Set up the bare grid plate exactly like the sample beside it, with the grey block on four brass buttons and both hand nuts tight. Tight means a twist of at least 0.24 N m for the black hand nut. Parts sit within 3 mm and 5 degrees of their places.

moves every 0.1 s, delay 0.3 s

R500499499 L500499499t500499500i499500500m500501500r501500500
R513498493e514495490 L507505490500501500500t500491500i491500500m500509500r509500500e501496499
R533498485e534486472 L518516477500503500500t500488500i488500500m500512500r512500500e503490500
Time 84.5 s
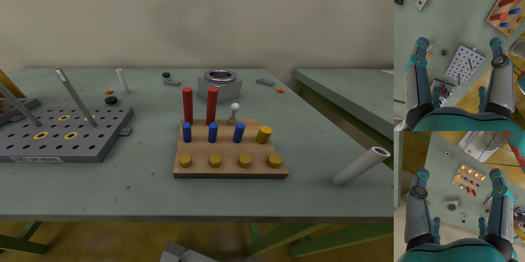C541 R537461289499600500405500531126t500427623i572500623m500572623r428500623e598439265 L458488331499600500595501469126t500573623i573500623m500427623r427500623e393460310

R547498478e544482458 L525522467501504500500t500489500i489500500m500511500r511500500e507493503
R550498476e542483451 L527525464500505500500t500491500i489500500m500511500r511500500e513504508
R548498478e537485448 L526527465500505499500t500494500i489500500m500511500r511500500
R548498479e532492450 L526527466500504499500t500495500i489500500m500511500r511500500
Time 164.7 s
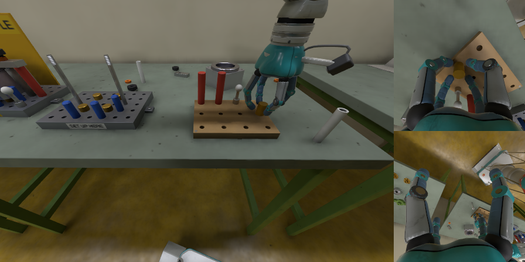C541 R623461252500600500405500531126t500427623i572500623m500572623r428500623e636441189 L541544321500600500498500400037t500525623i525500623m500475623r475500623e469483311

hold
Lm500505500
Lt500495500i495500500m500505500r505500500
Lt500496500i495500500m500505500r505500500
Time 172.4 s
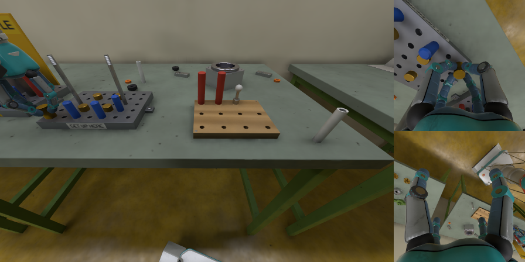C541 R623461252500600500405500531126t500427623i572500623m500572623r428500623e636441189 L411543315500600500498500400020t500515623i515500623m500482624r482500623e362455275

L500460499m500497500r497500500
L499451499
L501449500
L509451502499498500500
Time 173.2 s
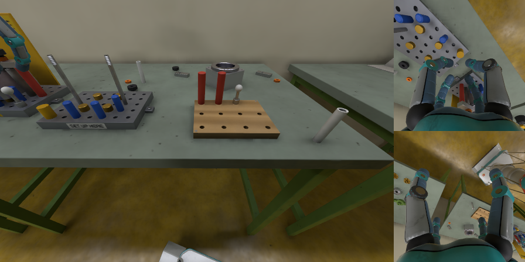C541 R623461252500600500405500531126t500427623i572500623m500572623r428500623e637441189 L413517315500600500500500400035t500524623i524500623m500476623r476500623e362445268

L552502509500490499500
L551503508500490500500
L550503507500490500500
L551503507500490499500
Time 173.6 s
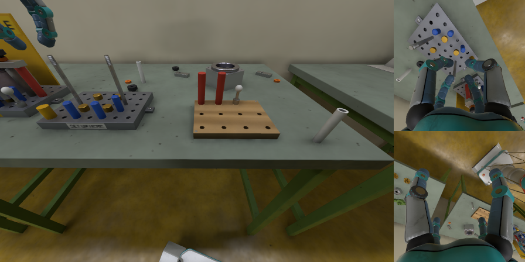C541 R623461252500600500405500531126t500427623i572500623m500572623r428500623e637441189 L431511318500600500511500401035t500524623i524500623m500476623r476500623e367454284

L551503507500490499500
L550503507500490500500
L550503507500491500500
L550503507500491500500e549505522
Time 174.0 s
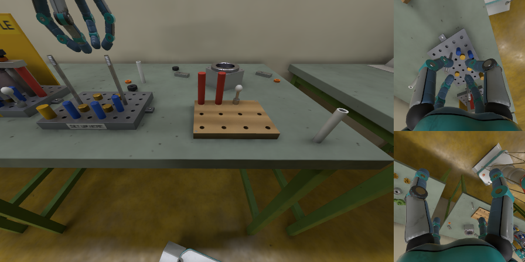C541 R623461252500600500405500531126t500427623i572500623m500572623r428500623e636441189 L453513322500600500526500404035t500524623i524500623m500476623r476500623e384464304

L550503508500490500500
L550502508501490499500
L550502507501491499500
L550503507500491500500
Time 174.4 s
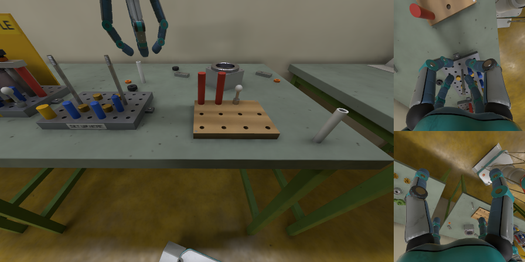C541 R623461252500600500405500531126t500427623i572500623m500572623r428500623e636441189 L476515326500600499540499408035t500524623i524500623m500476623r476500623e405468316

L550503507500490500500
L550503507501490499500
L549503507501491499500
L548507507500491500500
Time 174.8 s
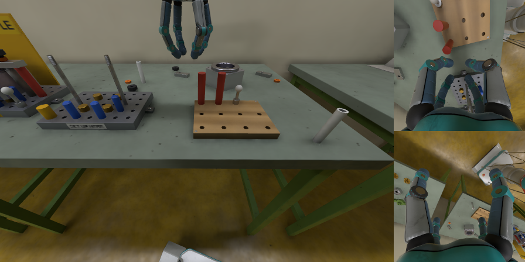C541 R623461252500600500405500531126t500427623i572500623m500572623r428500623e636441189 L495517329500600500552500414035t500524623i524500623m500476623r476500623e427470321

L544514506500491500500
L529527504501494499500
L513539502
L503537500
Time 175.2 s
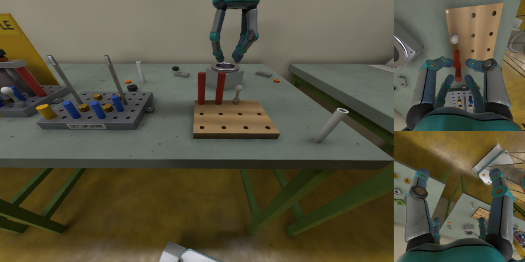C541 R623461252500600500405500531126t500427623i572500623m500572623r428500623e636441189 L517519333500600499564500423035t500524623i524500623m500476623r476500623e450471319

L500527499
L500514499
L500505499
hold
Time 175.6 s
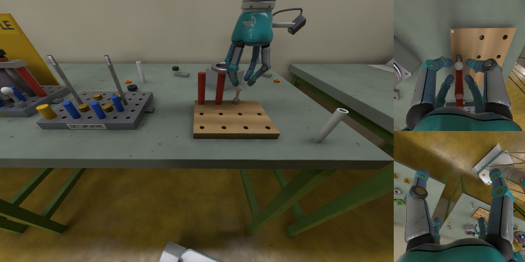C541 R623461252500600500405500531126t500427623i572500623m500572623r428500623e637441189 L529534335500600500569500428035t500524623i524500623m500476623r476500623e459478316

L499499499
hold
hold
L499498500t500497500i496500500m500505500r504500500
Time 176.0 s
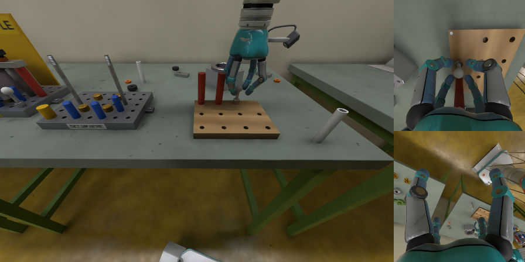C541 R623461252500600500405500531126t500427623i572500623m500572623r428500623e636441189 L529539335500600500569500428035t500524623i524500623m500476623r476500623e459480316

L498498501t500496500r505500500
L498498500500499500500i496500500m500506500r505500500
Lt500496501i495500500m500506500r505500500
Lt500496501i495500500m500506500r505500500
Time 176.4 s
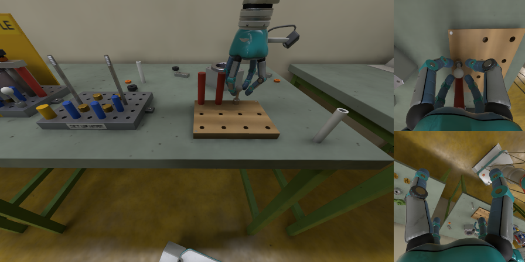C541 R623461252500600500405500531126t500427623i572500623m500572623r428500623e636441189 L528539335500600500569500428034t500524623i523500623m500476623r476500623e459480316

Lt500496500m500506500r505500500
L499498500t500494500i495500500m500506500r505500500
Lt500494500i495500500m500506500r505500500
Lt500495500i495500500m500506499r506500500
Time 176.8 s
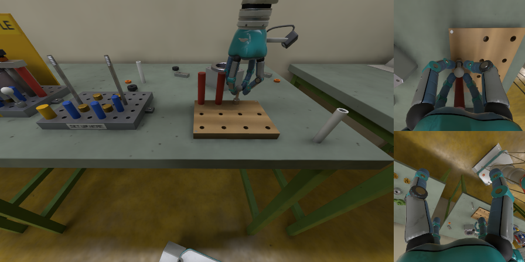C541 R623461252500600500405500531126t500427623i572500623m500572623r428500623e636441189 L528539335500600500570500428023t500519623i518500623m500483624r482500623e458480316

L500497499t500500499i497500500m500502499r506500500
L500491499500501500500t500495497i494500497m500509496r507500497
L500482500t500490495i488500493m500515492r512500493
L500468500t500486493i483500490m500519489r517500489
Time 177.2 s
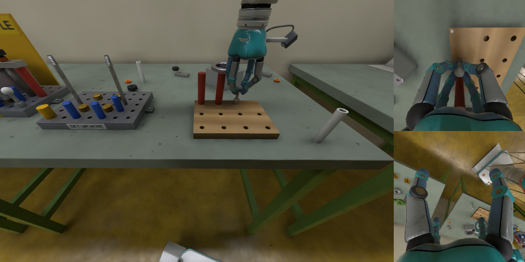C541 R623461252500600500405500531126t500427623i572500623m500572623r428500623e636441189 L528539335500600500570500428014t500514624i514500624m500487625r486500624e458480316

L500455499t500488494
L499448498
L496449498r515500491
L484459495
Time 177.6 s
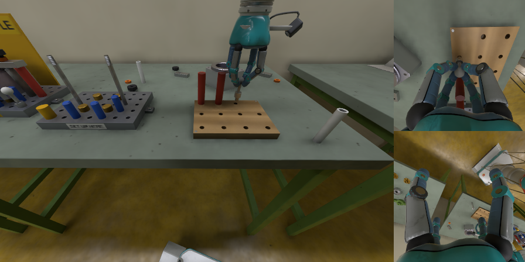C541 R623461252500600500405500531126t500427623i572500623m500572623r428500623e636441189 L528532335500600500569500428011t500513623i513500623m500489624r488500623e458476317

L470472491
L459490489
L455506487
L454513486
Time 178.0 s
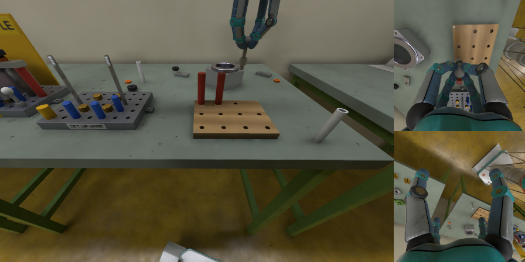C541 R623461252500600500405500531126t500427623i572500623m500572623r428500623e636441189 L525512334501600500569500428011t500513623i513500623m500489623r489500623e454466318

L454514486500499500500
L454515486
L454515486
L454514486
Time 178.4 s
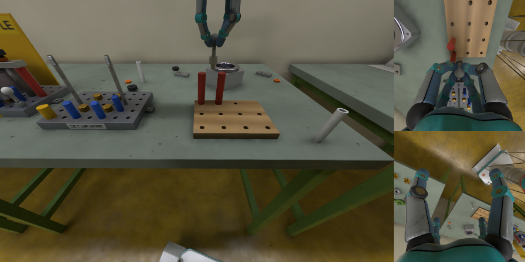C541 R623461252500600500405500531126t500427623i572500623m500572623r428500623e636441189 L506513329501600500569500428011t500513623i513500623m500489623r489500623e434467321

L454514487
L454515487
L454515486
L455515487
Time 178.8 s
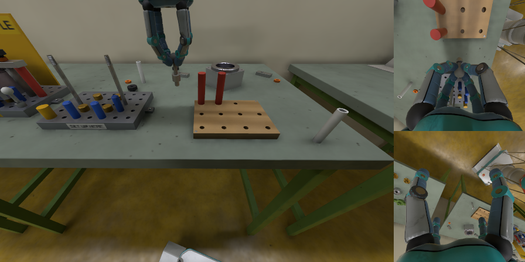C541 R623461252500600500405500531126t500427623i572500623m500572623r428500623e636441189 L485520323501600500570500428010t500513623i513500623m500489623r489500623e413471319

L458516488
L474513492
L491509497500499501500
L499504500
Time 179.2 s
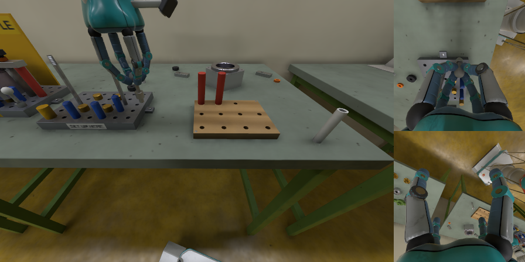C541 R623461252500600500405500531126t500427623i572500623m500572623r428500623e636441189 L468526317501600500570500428010t500513623i513500623m500489623r489500623e393472311

L501501500
hold
hold
hold
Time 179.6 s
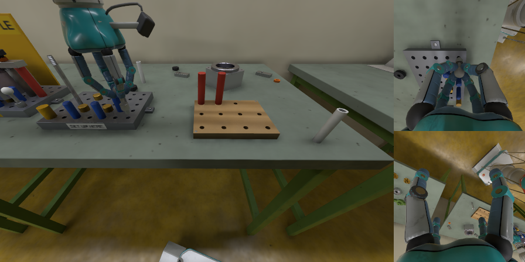C541 R623461252500600500405500531126t500427623i572500623m500572623r428500623e636441189 L458532315500600500570500429010t500513623i513500623m500489623r489500623e387473307

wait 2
L498501500
L496504501
L497504501
L499502500
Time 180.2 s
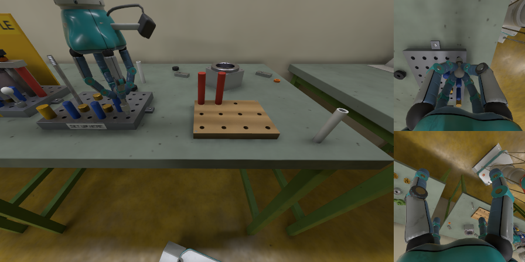C541 R623461252500600500405500531126t500427623i572500623m500572623r428500623e636441189 L459533315500600500570500429010t500513623i513500623m500489623r489500623e387473307

L499501499
L499500499m501517490
L499500500i485501491m501517490r515501491
Li485501491m501517490r515501491
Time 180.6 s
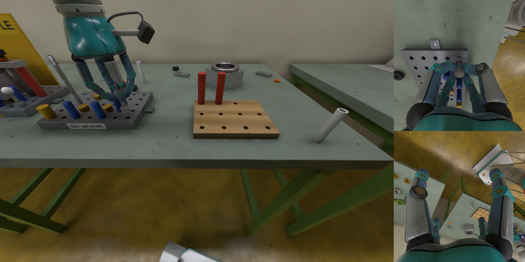C541 R623461252500600500405500531126t500427623i572500623m500572623r428500623e637441189 L458535315500600500570500429010t500513623i513500623m500489623r489500623e386474307

L500499499i485501491m501517490r515501491
L500499499i485501492m501517490r515501491
L500500499i485501492m501517490r515501491
L500500499i485501492m501517490r515501491
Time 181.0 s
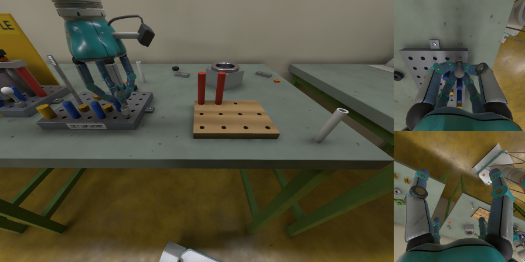C541 R623461252500600500405500531126t500427623i572500623m500572623r428500623e636441189 L457536315500600500570500429010t500513623i512500622m500489623r489500623e386475306

L500500499i485501491m502517490r515501491
Li485501491m502517490r515501491
Li485501491m502517490r515501491
Li485501492m502517490r515501491
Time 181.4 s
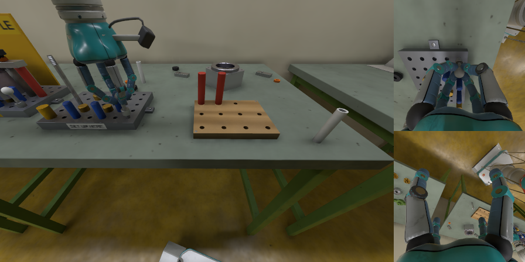C541 R623461252500600500405500531126t500427623i572500623m500572623r428500623e636441189 L457536315500600500570500429010t500513623i513500623m500489623r489500623e386475307

L500497500i485501492m502517490r515501491
L500492500i485501492m502517490r515501491
L500487500i485501492m502517491r515501491
L499489499i485501492m502517491r515501491
Li485501492m502517491r515501491
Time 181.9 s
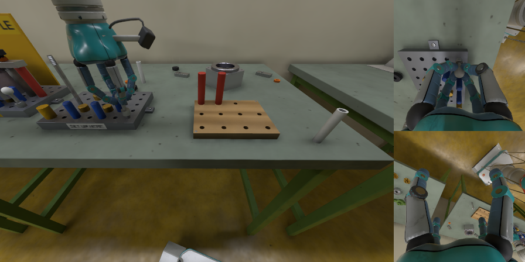C541 R623461252500600500405500531126t500427623i572500623m500572623r428500623e636441189 L458536315500600500570500429010t500513623i513500622m500489623r489500623e386475307

Li485501492m502517490r515501491
L500498500i485501492m502517490r515501491
Li485501492m502517490r515501491
Li485501491m502517490r515501491
Li485501491m502517490r515501491
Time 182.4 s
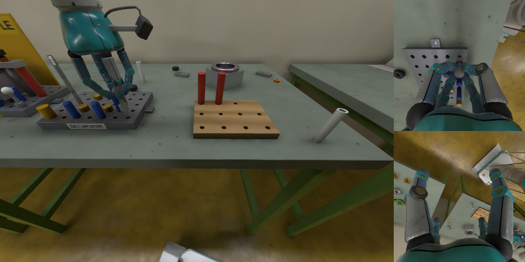C541 R623461252500600500405500531126t500427623i572500623m500572623r428500623e636441189 L457533315500600500570500429010t500513623i513500623m500489623r489500623e386473306

L501502499i485501491m502517490r515501491
L501505499i485501492m502517490r515501491
L500504500i485501492m502517490r515501491
L499502500i485501492m502517490r515501491
L499501499i485501492m502517490r515501491
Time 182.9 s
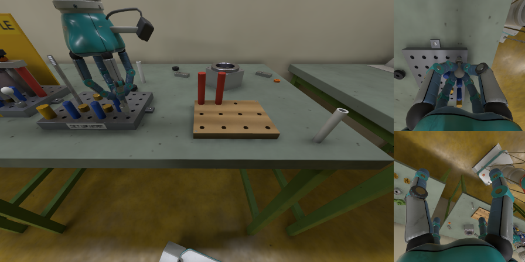C541 R623461252500600500405500531126t500427623i572500623m500572623r428500623e636441189 L458534315500600500570500429010t500513623i513500622m500489623r489500623e386474307

L499500499i485501492m502517490r515501491
L499500499i485501492m502517490r515501491
Li485501492m502517490r515501491
L500499500i485501491m502517490r515501491
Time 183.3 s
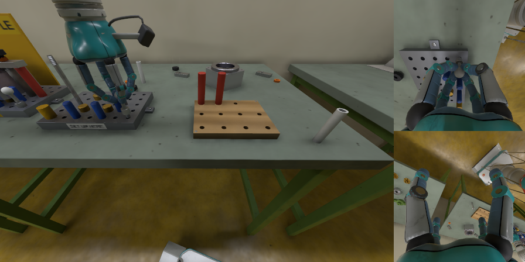C541 R623461252500600500405500531126t500427623i572500623m500572623r428500623e636441189 L457536315500600500570500429010t500513623i513500622m500489623r489500623e386475307

L500499499i485501491m502517490r515501491
L500500499i485501491m502517490r515501491
L500501499i485501492m502516490r515501491
L500500500i485501492m502516490r515501491
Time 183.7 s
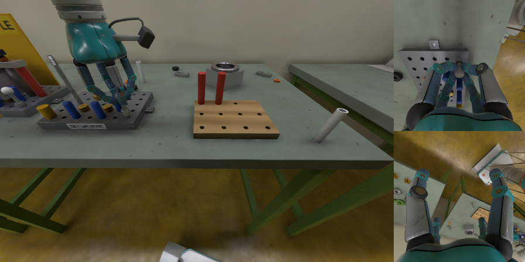C541 R623461252500600500405500531126t500427623i572500623m500572623r428500623e636441189 L457536315500600500570500429010t500513623i513500622m500489623r489500623e386475306

Li485501492m502516491r515501491
Li485501492m502516491r515501491
Li485501492m502516491r515501491
L500499499t501489494i485501491m503516490r515501491
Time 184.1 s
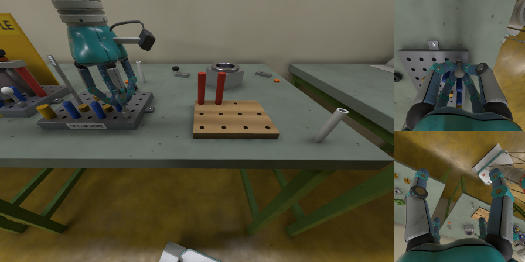C541 R623461252500600500405500531126t500427623i572500623m500572623r428500623e636441189 L457537315500600500570500429010t500512623i513500622m500489623r489500623e386476306

L500502499t501489494i485501491m503516490r515501491
L500506499t501489494i484501491m503516491r515501491
Lt501489494i485501492m503516491r515501491
Lt501489494i485501492m503516491r515501491
Lt501489494i485501491m503516491r514501491
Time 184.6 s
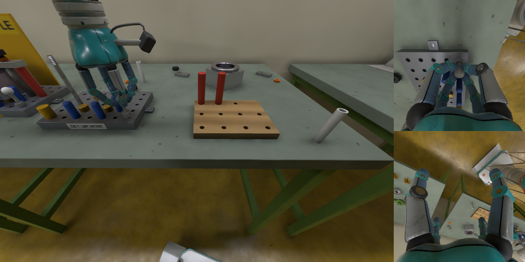C541 R623461252500600500405500531126t500427623i572500623m500572623r428500623e636441189 L457538315500600500570500429010t500512623i512500622m500489623r489500623e386476306

Lt501489494i485501491m503516491r514501491
Lt500492496i488501494m502512494r511501494
Lt500497498i496500498m501504498r504500498
Lt500501500i501500500m500499500r499500500
L500498500t500502500i502500500m500498500r498500500
Lt500503500i503500500m500497500r497500500
L500497500t500504500i504500500m500496500r496500500
Lt500506500i507500500m500492500r493500500
L500496499i505500501
L500492499m500495500
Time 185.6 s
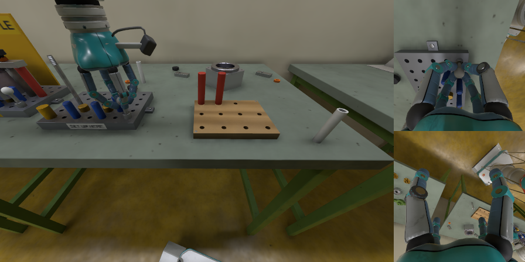C541 R623461252500600500405500531126t500427623i572500623m500572623r428500623e636441189 L457539315500600500570500429015t500515623i515500622m500487623r486500623e386477306

L500477500r498500501
L503465501500498500500
L516468506500487500500
L529478512500475500500
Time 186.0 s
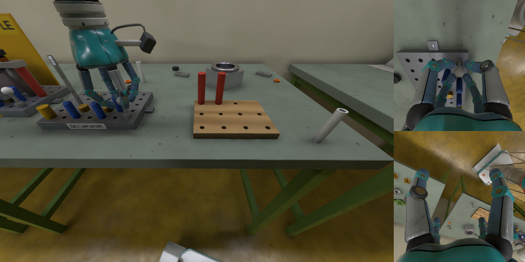C541 R623461252500600500405500531126t500427623i572500623m500572623r428500623e636441189 L458537315500600500570500429027t500520623i520500623m500480623r480500622e386476307

L539486517500468500500
L543491518500465500500
L543493518500464500500
L543494518500464500500
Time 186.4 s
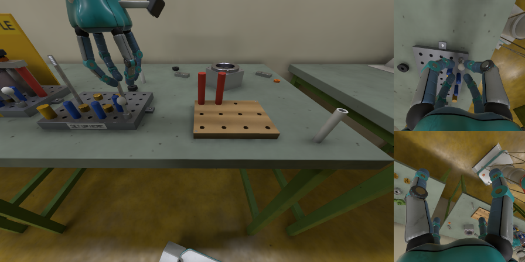C541 R623461252500600500405500531126t500427623i572500623m500572623r428500623e637441189 L464526318500600500583500444028t500521623i521500623m500479623r480500623e393472311

L543494518500464499500
L543494518500464499500
L540497516500466500500
L535501514501471500500
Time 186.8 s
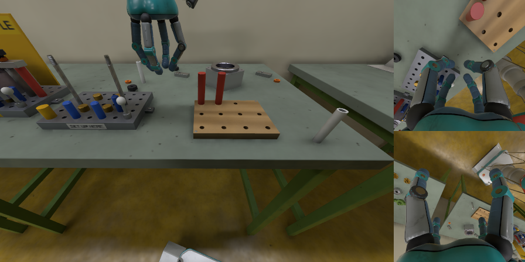C541 R623461252500600500405500531126t500427623i572500623m500572623r428500623e636441189 L483523327500600500600500495028t500521623i521500623m500479623r480500623e412474319

L521503508501483500500
L506502502
L499500500
L499499499
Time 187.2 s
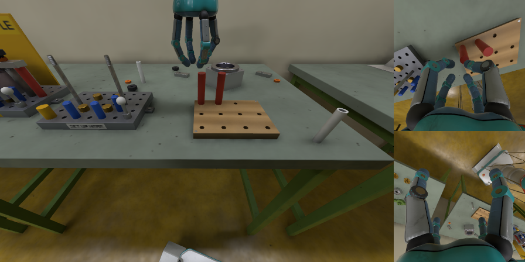C541 R623461252500600500405500531126t500427623i572500623m500572623r428500623e636441189 L501522335500600500590500544028t500521623i521500623m500479623r480500623e430474321

L500499499
hold
hold
hold
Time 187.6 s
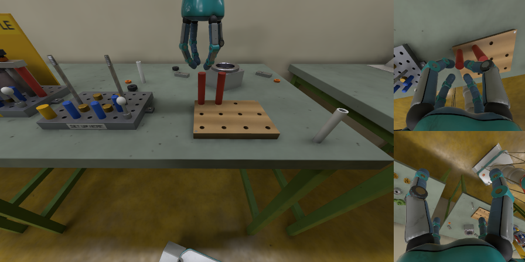C541 R623461252500600500405500531126t500427623i572500623m500572623r428500623e636441189 L503523335500600500588500548028t500521623i521500623m500479623r480500623e432475321

L500506498t500504500i504500500m500496500r496500500
L500513498
L499515498
L499513499
L500508499
